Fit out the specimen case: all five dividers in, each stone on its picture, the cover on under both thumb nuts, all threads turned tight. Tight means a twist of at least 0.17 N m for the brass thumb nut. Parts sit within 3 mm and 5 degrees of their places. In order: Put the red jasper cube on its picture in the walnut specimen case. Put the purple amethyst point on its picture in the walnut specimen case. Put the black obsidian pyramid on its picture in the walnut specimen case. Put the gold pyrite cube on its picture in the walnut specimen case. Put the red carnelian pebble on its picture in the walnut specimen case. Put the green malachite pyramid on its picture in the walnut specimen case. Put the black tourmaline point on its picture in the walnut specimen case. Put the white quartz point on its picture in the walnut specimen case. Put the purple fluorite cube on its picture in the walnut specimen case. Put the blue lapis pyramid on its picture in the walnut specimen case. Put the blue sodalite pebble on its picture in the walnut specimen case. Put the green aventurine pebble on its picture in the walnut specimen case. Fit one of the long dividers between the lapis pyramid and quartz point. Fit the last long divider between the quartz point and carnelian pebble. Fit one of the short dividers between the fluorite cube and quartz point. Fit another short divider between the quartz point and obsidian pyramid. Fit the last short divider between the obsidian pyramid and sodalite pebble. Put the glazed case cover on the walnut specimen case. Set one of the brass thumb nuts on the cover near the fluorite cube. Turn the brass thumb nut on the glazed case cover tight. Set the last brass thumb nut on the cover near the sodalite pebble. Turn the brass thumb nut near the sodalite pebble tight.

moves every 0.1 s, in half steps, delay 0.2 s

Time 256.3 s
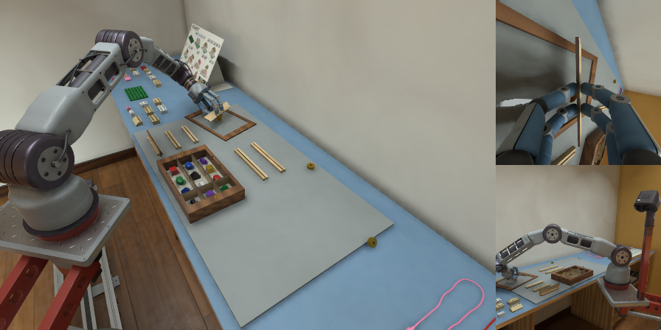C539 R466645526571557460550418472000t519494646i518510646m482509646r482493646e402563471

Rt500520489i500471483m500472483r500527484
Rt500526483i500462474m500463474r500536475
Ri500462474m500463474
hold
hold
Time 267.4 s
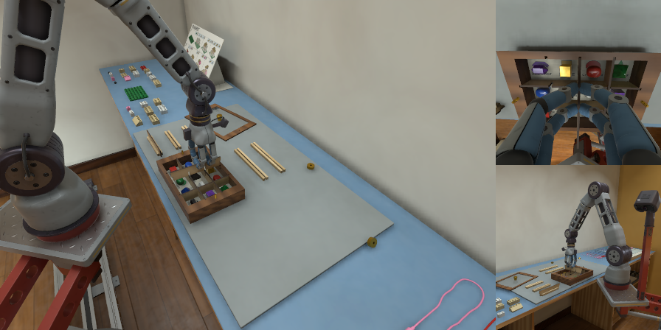C539 R465636423496600500558502418000t519495646i518508646m482506646r482493646e418498394

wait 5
R503500501498500501500
hold
R502504499
R500510500
R500510500
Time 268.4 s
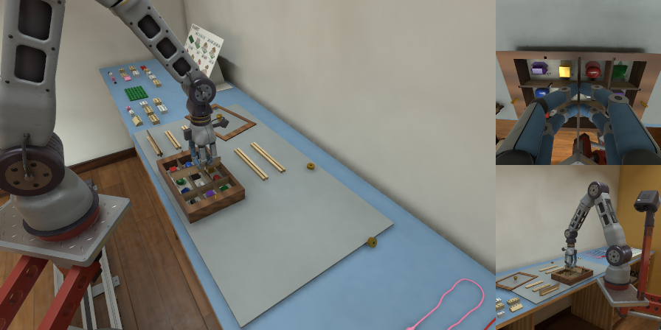C539 R465636422496600499558502418000t518495646i518508646m482506646r482493646e419498395

R500508500501500497500
R502508499502500496500
R499510498504500495500
R497514499504500495500
R497514499
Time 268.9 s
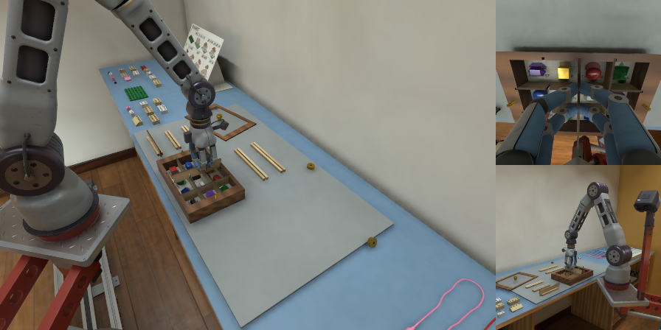C539 R465639422498600501558502418000t518495646i518508646m482506646r482493646e420498395

R500514500
R502512499
R501508502
R499504503
hold
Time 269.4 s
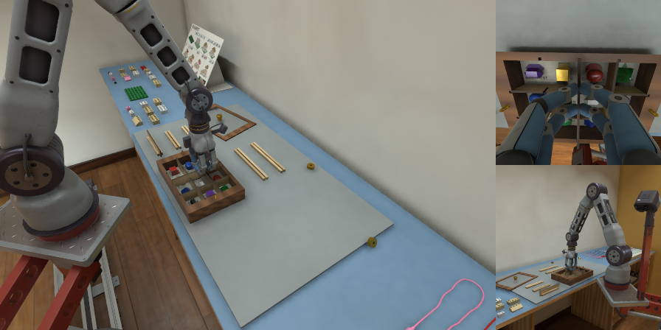C539 R465642422499600502558502418000t518495646i518508646m482506646r482493646e422499396

R499504503
R498504504
hold
R499502506
hold
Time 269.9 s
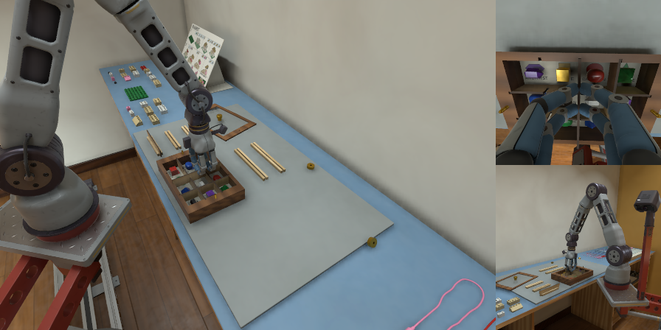C539 R465642423499600502558502418000t518495646i518508646m482506646r482493646e422500396

R499504503
R502504499
R502504499500500500500
R500502500
hold
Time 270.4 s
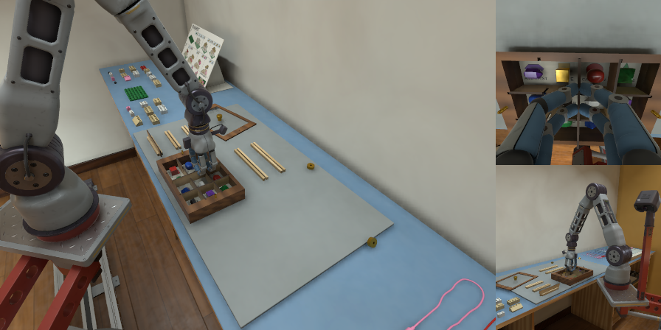C539 R465643423499600502558502418000t518495646i518508646m482506646r482493646e422500397

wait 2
R500502500
R500506500
R499510498
R499512498
R500512500
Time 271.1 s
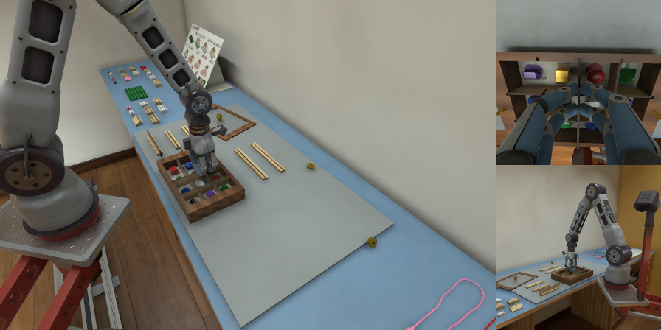C539 R465644423499600502558502418000t518495646i518508646m482506646r482493646e423500397

R500512500
R500508500t500525484r500536476
hold
R500502500
hold
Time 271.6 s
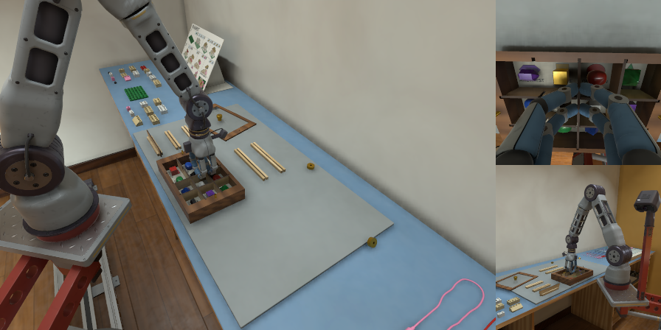C539 R465646423499600502558502418000t519495646i518508646m482506646r482493646e425501398

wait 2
Rt500514493i500478489m500479489r500520490
R501500502t499500500i500499500m500499500r500501500
Rt500499500i500501500m500501500r500499500
R500498500
R500498500t500500499i500500499m500500499r500500499
R500496500t500500499i500500499m500500499r500500499
R500496500t500495499i500504499m500504499r500496499
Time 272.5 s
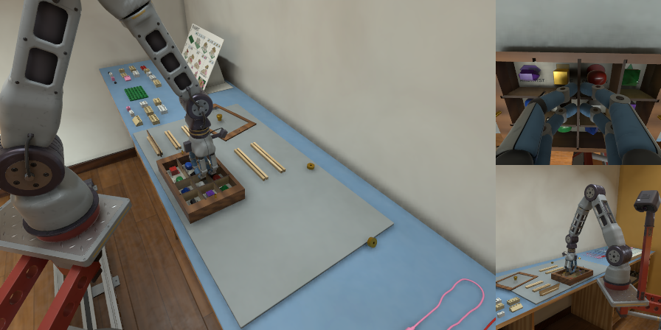C539 R465645423499600502558502418002t518492646i518510646m482509647r482490646e424501398

R500496500t500492500i500507500m500508500r500493500
hold
Ri500503501m500504501r500497501
Rt500499500
hold
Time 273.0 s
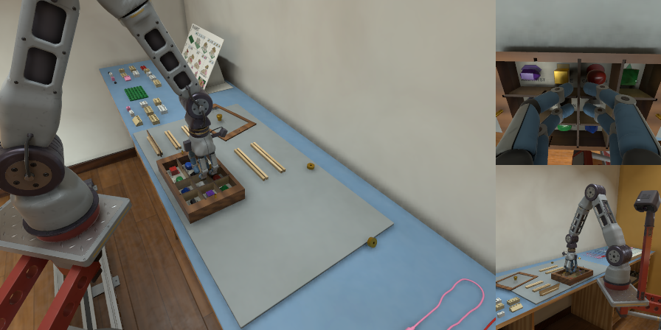C539 R465645423499600502558502418016t518484646i518516647m482516647r482484647e424501398

R500498500t500498500i500502500m500502500r500498500
R498488501t500494500i500505500m500506500r500494500
R495478503t500491500i500509500m500509500r500491500
R483470515500494500500i500507500
R470468531500486500500
R450470548500472500500
R437476561500458500500
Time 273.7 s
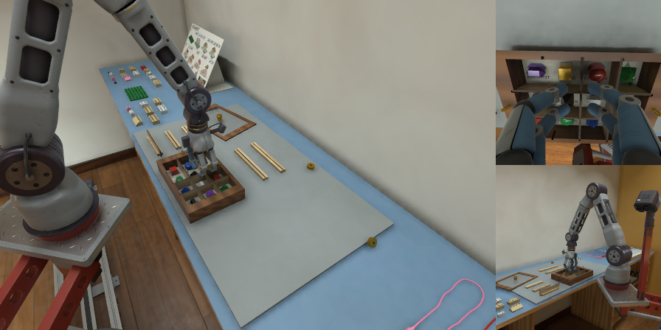C539 R461639426499600502561502421033t518475646i518524647m482524647r482476647e417498396

R429484568502446499500
R428490569502440499500
R428496569500438500500
R428500569500436500500
R426500570500436500500
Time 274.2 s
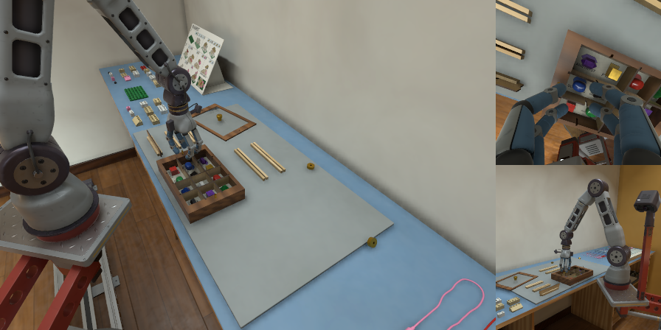C539 R442635444500600501592500460034t518475646i518525647m482525647r482475647e406495402

R426500570501436502500
R428502569501436502500
R428502569500436500500
R428506569500440500500
R429514568501444502500
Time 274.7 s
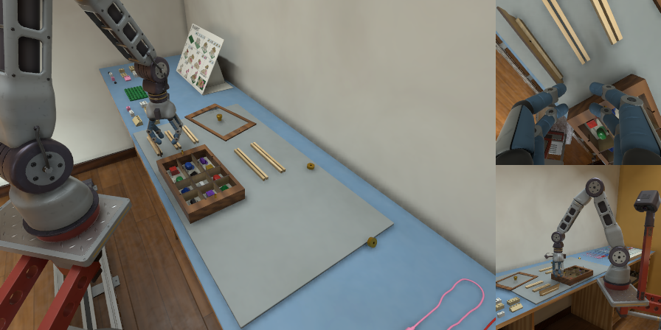C539 R424635460500600501599500513034t518475646i518525647m482525647r482475647e398497411

R437522561501456502500
R445526551501470502500
R463526535501484502500
R479522520500494500500
R491512508500498500500
